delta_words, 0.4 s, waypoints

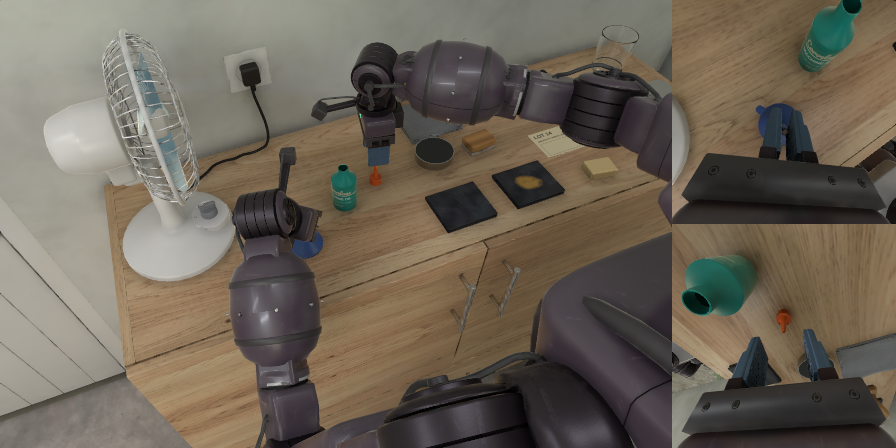R 45 657 719, 1 100 0, -13 0 99, 46. L -93 681 565, 21 79 58, 94 1 -34, 10. Camera 745, -4 77 63, 100 5 0

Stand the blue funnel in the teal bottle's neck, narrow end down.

R right 2 up 9 near 18 tipnear 6 cw 2 tipleft 6 open 37 L right 2 up 35 near 6 tipaway 4 cw 1 tipright 2 close 1
